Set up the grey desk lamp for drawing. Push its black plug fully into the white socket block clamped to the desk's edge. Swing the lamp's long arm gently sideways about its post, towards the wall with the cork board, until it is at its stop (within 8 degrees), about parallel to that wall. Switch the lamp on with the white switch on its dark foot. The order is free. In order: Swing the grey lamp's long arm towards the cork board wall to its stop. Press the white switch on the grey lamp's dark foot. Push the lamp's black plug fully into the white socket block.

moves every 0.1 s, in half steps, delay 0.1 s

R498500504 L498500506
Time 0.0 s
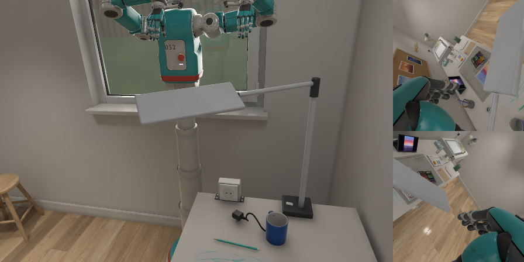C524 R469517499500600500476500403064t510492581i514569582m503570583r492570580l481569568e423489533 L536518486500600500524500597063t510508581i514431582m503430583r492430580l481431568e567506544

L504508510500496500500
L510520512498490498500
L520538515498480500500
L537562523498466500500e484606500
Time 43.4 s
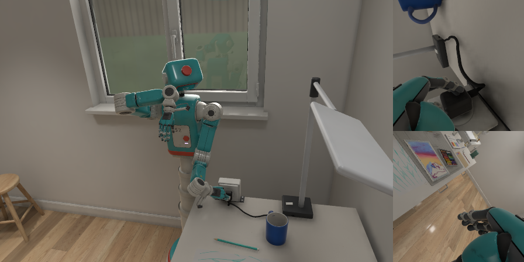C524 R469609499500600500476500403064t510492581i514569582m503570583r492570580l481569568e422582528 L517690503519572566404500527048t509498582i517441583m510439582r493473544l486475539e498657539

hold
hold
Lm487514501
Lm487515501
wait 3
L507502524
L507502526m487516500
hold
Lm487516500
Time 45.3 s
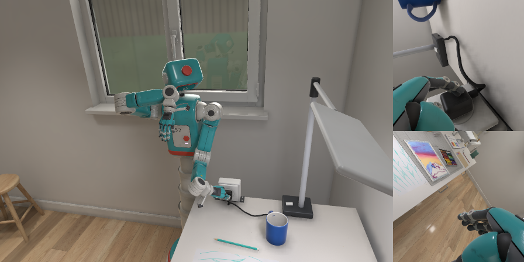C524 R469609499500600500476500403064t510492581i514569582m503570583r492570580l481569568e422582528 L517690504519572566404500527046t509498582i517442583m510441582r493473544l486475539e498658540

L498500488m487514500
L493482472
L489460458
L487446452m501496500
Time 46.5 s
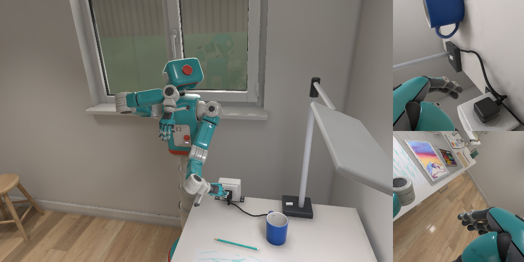C524 R469609499500600500476500403064t510492581i514569582m503570583r492570580l481569568e422583528 L514676490517571568403500524048t509498582i515440582m504440583r493473544l486475539e493647524

hold
hold
L500498504
hold
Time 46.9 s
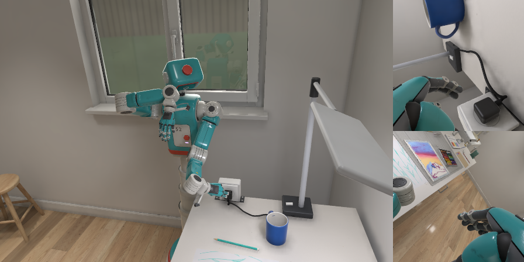C524 R469609499500600500476500403064t510492581i514569582m503570583r492570580l481569568e422583528 L514676490517571568403500524048t509498582i515440582m504440583r493473544l486475539e493647524

hold
hold
hold
hold
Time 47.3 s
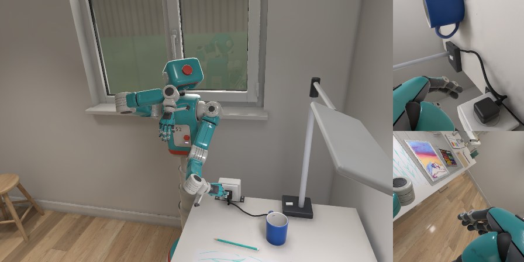C524 R469609499500600500476500403064t510492581i514569582m503570583r492570580l481569568e422583528 L514676490517571568403500524048t509498582i515440582m504440583r493473544l486475539e493647524

done
